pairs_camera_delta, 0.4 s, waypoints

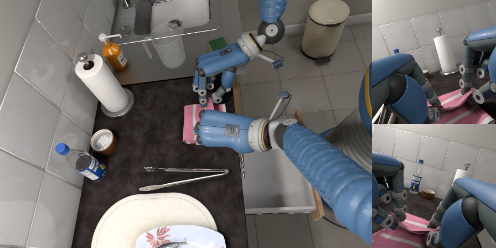R 66 -81 967, -24 75 62, -96 -10 -25, 0, tips 27 50 197, 33 76 198, 11 72 100, -18 69 90. L 65 12 917, -23 11 97, 96 16 21, 0, tips 23 -51 197, 32 -74 197, 11 -72 101, -19 -69 90. Camera 1774, -20 -47 -86

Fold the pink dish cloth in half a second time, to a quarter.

R: position x=+4 y=-43 z=-75 rotation rx=+0.1 ry=-1.2 rz=+1.1 thumb thumb_x=+1 thumb_y=+16 thumb_z=-5 index index_x=+2 index_y=-16 index_z=-7 middle middle_x=+0 middle_y=+0 middle_z=+0 ring ring_x=+0 ring_y=+0 ring_z=+0 | L: position x=+3 y=-43 z=-75 rotation rx=-0.1 ry=-1.5 rz=+0.8 thumb thumb_x=+6 thumb_y=-16 thumb_z=-5 index index_x=+3 index_y=+15 index_z=-7 middle middle_x=+0 middle_y=+0 middle_z=+0 ring ring_x=+0 ring_y=+0 ring_z=+0
